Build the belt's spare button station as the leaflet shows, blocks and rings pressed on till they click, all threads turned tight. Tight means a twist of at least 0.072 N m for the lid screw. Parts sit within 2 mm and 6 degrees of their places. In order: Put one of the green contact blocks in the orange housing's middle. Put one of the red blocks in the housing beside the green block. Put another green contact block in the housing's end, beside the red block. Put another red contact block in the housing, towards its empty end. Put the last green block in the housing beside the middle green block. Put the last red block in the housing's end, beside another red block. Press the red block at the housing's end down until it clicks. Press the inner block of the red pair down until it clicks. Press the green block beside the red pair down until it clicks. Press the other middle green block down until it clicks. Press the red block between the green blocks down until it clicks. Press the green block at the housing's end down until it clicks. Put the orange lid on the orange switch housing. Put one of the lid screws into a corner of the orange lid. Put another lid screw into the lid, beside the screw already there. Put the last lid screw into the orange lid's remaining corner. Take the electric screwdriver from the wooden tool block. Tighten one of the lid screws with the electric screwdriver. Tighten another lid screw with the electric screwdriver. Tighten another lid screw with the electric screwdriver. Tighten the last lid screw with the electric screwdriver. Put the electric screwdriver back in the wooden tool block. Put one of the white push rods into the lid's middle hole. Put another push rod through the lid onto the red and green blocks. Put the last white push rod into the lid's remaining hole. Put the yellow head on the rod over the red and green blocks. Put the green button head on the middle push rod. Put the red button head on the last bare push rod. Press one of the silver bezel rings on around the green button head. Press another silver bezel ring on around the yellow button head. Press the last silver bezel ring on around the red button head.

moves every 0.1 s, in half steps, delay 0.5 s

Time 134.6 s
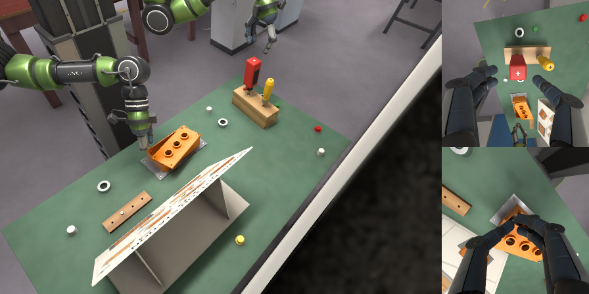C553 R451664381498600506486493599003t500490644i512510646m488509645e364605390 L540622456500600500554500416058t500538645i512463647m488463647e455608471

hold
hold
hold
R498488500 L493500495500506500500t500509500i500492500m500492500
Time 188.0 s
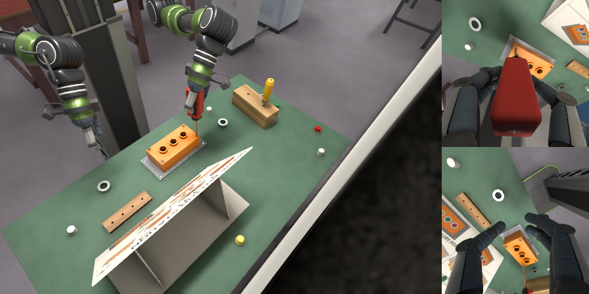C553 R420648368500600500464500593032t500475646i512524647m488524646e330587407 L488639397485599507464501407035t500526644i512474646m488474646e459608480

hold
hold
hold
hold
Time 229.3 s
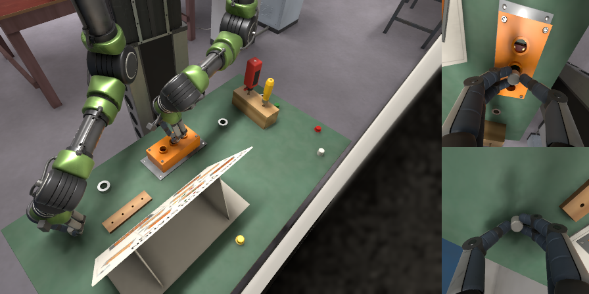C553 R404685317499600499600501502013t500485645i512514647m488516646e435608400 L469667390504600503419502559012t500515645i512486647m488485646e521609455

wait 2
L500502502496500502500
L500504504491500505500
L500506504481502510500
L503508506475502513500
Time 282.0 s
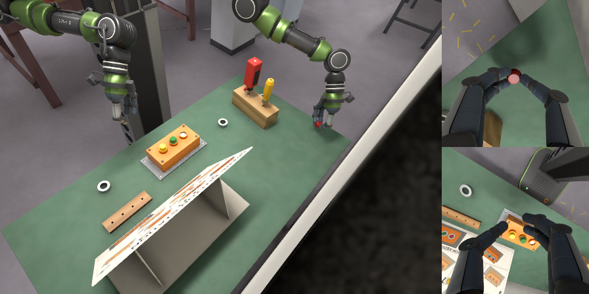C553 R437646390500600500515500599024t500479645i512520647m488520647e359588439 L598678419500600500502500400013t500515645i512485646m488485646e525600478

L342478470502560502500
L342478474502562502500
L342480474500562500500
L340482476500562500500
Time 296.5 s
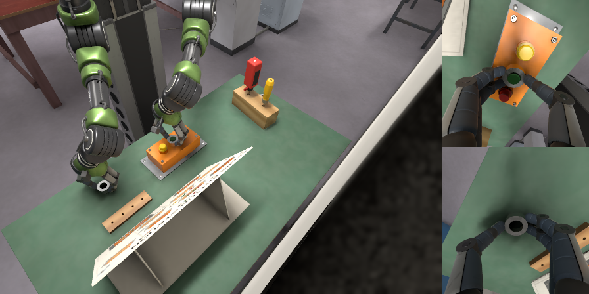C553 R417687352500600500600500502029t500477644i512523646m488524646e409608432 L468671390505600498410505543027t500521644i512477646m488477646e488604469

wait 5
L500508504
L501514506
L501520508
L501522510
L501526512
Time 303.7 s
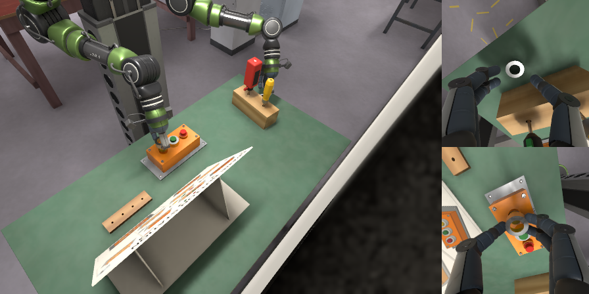C553 R462665381498600504452495588028t500478644i512523646m488523646e381601438 L557679464500600500516500401049t500534646i512467647m488467647e472607503

hold
hold
hold
hold
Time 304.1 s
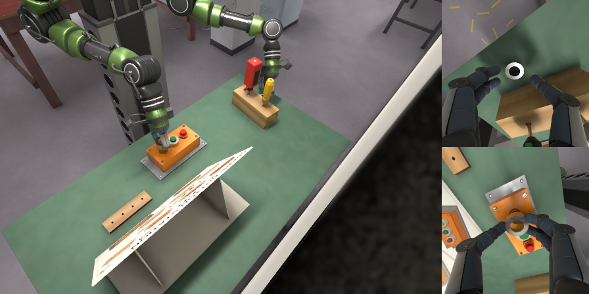C553 R462665381498600504452495588028t500478644i512523646m488523646e381601438 L557679464500600500516500401049t500534646i512467647m488467647e472607503

L498500498
hold
Rt500530487
R500500500
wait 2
R498508500 L500504502500502500500
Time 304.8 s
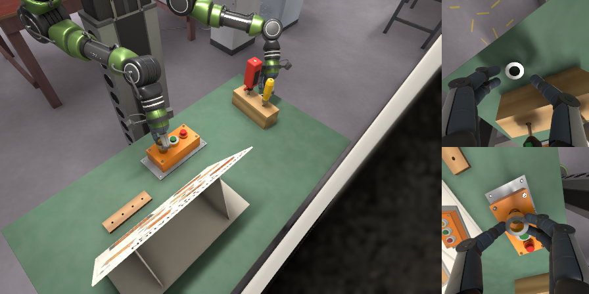C553 R462665381498600504452495588028t500478644i512523646m488523646e381601438 L557679463500600500516500401049t500534646i512467647m488467647e472607503

R498518500 L500512502
R500526500 L500528502
R500528500 L500540502
R500526500 L500538502
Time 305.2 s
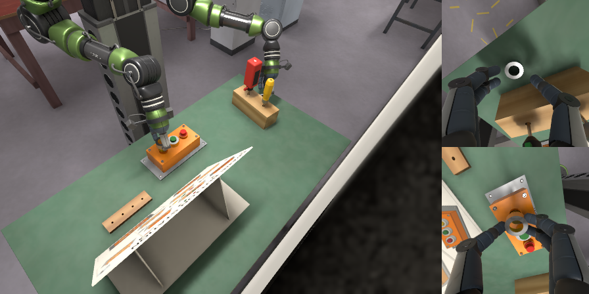C553 R462665381498600504452495588028t500477644i512522646m488522646e381601438 L557679463500600500516500401049t500534646i512467647m488467647e472607503

R500522500 L498526502
R498516500 L498512500
hold
Rt500532485i500471487
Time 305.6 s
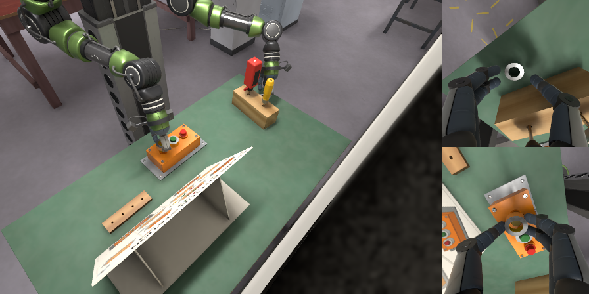C553 R462668381498600504452495588028t500477644i512522646m488522646e381601437 L557682463500600500515500401049t500534646i512467647m488467647e473607503

L500500500
Lt500491500i500508500m500509500
Lt500487500i500512500m500512500
Lt500487500i500512500m500512500
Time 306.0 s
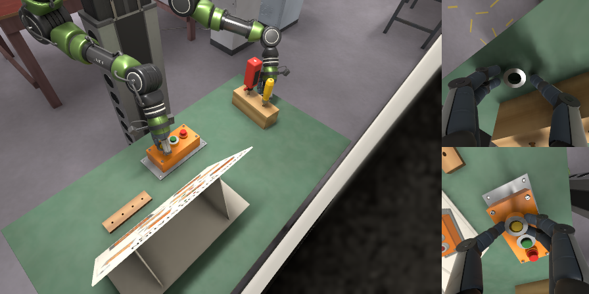C553 R462671380498600504452495588028t500477645i512522645m488521645e382601437 L557686464500600500515500401049t500534646i512467647m488467647e474607502

Lt500495498i500503499m500504499
Lt500484494i500511497m500512496
Lt500472486i500521492m500522491
Lt500466482i500527489m500529488
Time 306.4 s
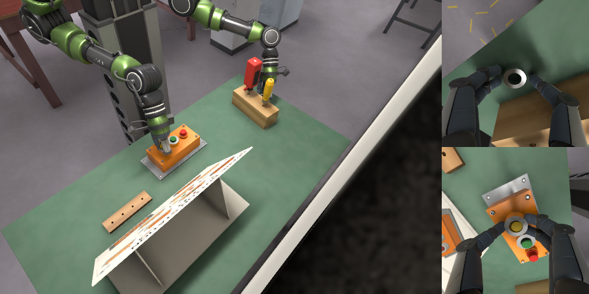C553 R462671380498600505452495588028t500477644i512522645m488521645e382601437 L557687464500600500515500401037t500527646i512473647m488473647e474607502

Lt500467482i500528488m500529487
Lt500467483i500529488m500530487
Lt500468483m500531487
hold
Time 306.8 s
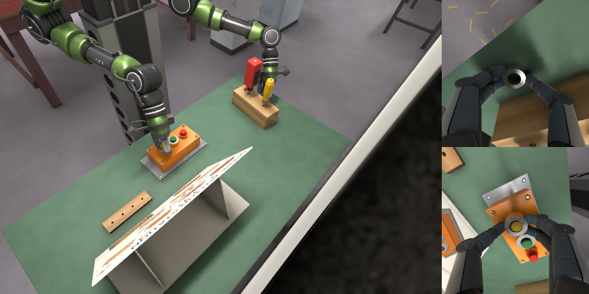C553 R462671380498600505452495588028t500477644i512522645m488521645e382601437 L557687464500600500515500401028t500522645i512476646m488476647e474608502

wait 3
R498490500
R498476500
R498466500
R500462502
R500474502
hold
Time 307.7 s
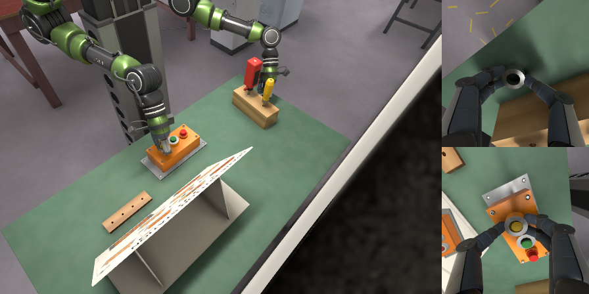C553 R462671381498600505452495588028t500477645i512522645m488521645e382601437 L557687464500600500515500401027t500521644i512476646m488476647e474608502

R498496500
hold
hold
Lt500469484i500530487
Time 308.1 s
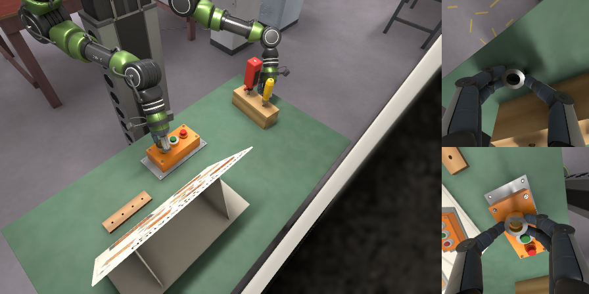C553 R462665381498600504452495588028t500477644i512522645m488521645e381601438 L557687464500600500515500401027t500521644i512476646m488476647e474608502

hold
hold
R498506502496500498500
R498514504492500497500
R496522504491500495500
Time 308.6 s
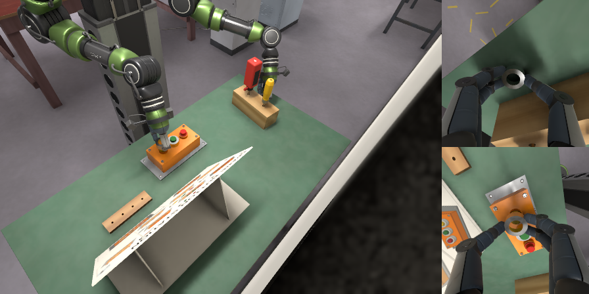C553 R462665380498600504452495588028t500477645i512522645m488521645e381601438 L557687464500600500515500401027t500521644i512476646m488476647e474608502

R496526504494500497500
R498528502
R500526502
hold
R498508500
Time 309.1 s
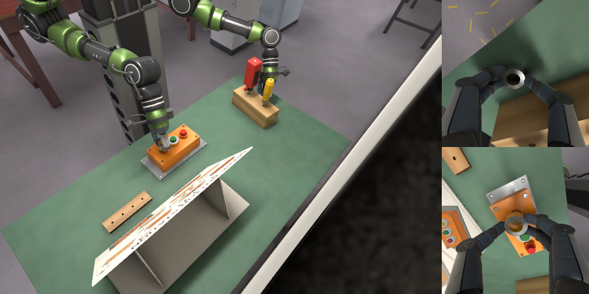C553 R462667381499600501452499588028t500477644i512522645m488521645e379600437 L557687464500600500515500401027t500521644i512476646m488476647e474608502

hold
hold
hold
R498508502
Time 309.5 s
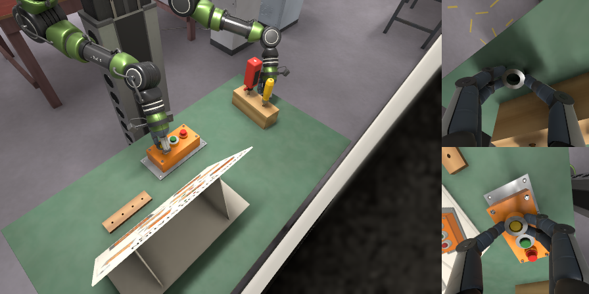C553 R462671381500600500452500588028t500477644i512522645m488521645e379600437 L557687464500600500515500401027t500521644i512476646m488476647e474608502

R498514502
R496520502
R494522503 Lt500469485m500531486
R493526505
R491530505i500472488m500473488
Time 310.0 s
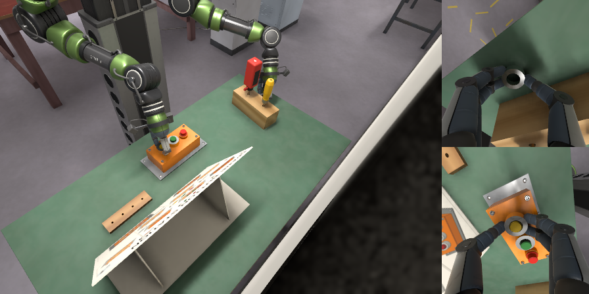C553 R462672381500600500452500588028t500477645i512522645m488521645e379600437 L557687464500600500515500401027t500521644i512476646m488476647e474608502

Rt500535482i500474490m500474490
R492528503
R492526503
hold
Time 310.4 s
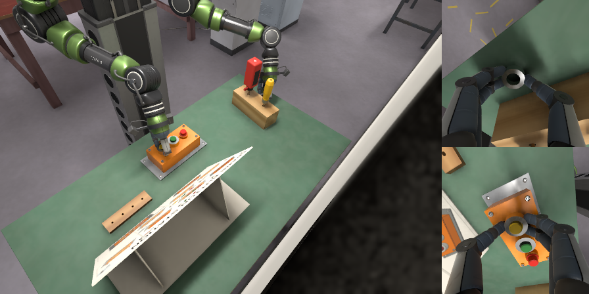C553 R462673381500600499452501588028t500477644i512521645m488521645e379600437 L557687464500600500515500401027t500521644i512476646m488476646e474607502

hold
R492516503
R494508501
R498500498
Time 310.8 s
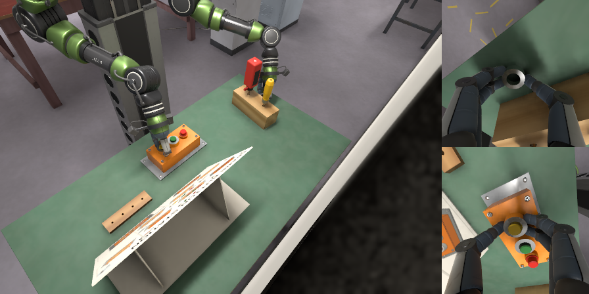C553 R462674381501600499452502588027t500477644i512521645m488521645e379600437 L557687464500600500515500401027t500521644i512476646m488476646e474607502

R498494498
hold
R498496500
Rt500533483i500472489m500473489
hold
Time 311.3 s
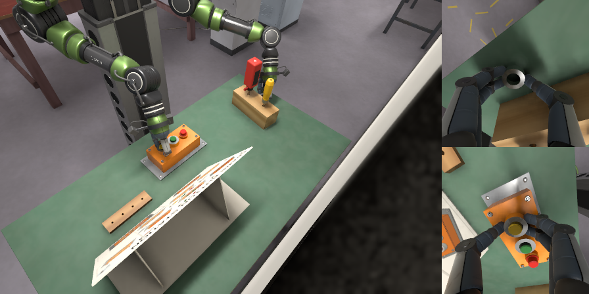C553 R462674381500600499452501588028t500477644i512522645m488521645e379600437 L557687464500600500515500401027t500521644i512476646m488476646e474608502

hold
hold
R498502500 Lt500470486i500530486
R498506500t500526489i500478492m500479492
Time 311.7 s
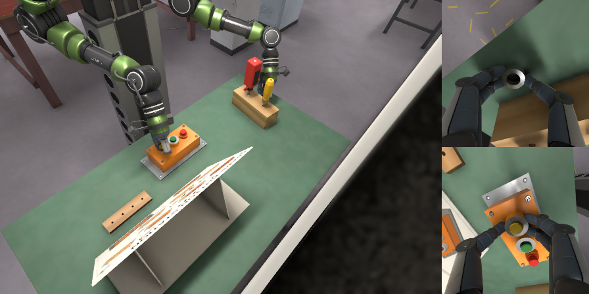C553 R462673381500600500452500588028t500478644i512522646m488522646e379600437 L557687464500600500515500401027t500521644i512476646m488476646e474608502

Rt500509497i500492498m500492498
Rt500499500i500501500m500501500
Rt500498500i500502500m500502500
Rt500498500i500503500m500503500
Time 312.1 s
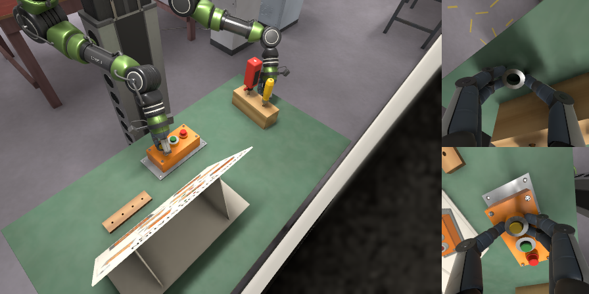C553 R462673381500600500452500588028t500478644i512522646m488522646e379600437 L557687464500600500515500401027t500521644i512477646m488477646e474608502

Rt500497500i500504500m500504500
Rt500495500i500506500m500506500
Rt500494501
Rt500497501i500504501m500504501
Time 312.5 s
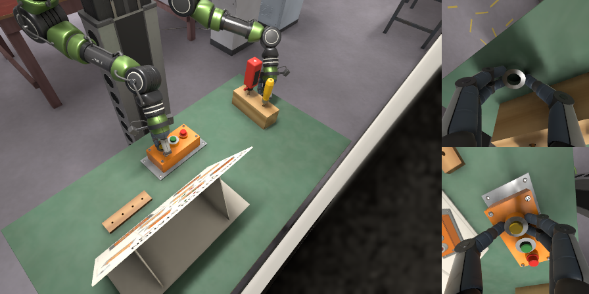C553 R462673381500600500452500588033t500474644i512524646m488524646e379600437 L557687464500600500515500401027t500522644i512477646m488477646e474607502

hold
R500498500t500500501
R498486502502500500500
R498474502
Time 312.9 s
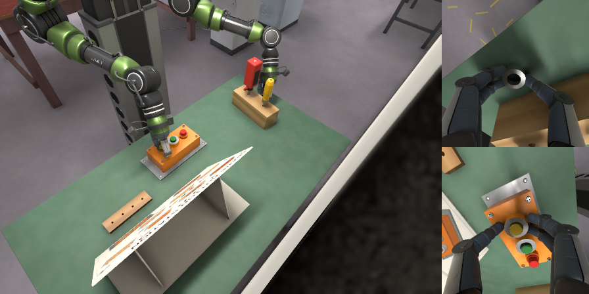C553 R462674381500600500452500588042t500470644i512529646m488529646e379600437 L557687464500600500515500401027t500522644i512477646m488477646e474608502

R498470502502500502500
R498476502
R500484502
hold
hold
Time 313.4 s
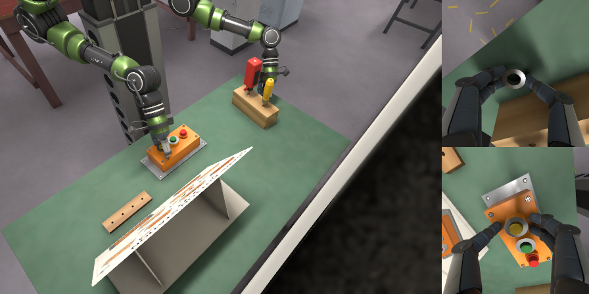C553 R462672381500600500452500588045t500469646i512531647m488531647e379600437 L557687464500600500515500401027t500522644i512477646m488477646e474608502

Rt500505500i500495500m500496500
Rt500511500i500488500m500488500
Rt500510497i500492498m500492498
R498500500t500503500i500497500m500498500
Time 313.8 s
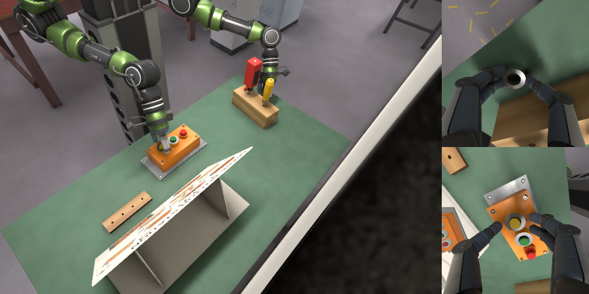C553 R461668381499600501452499588045t500469646i512531647m488531647e379600437 L557687464500600500515500401027t500522644i512477646m488477646e474608502

Rt500502499i500498499m500498499
Rt500514495i500488497m500488497
Rt500502500i500498500m500498500
Rt500505499i500496499m500496499
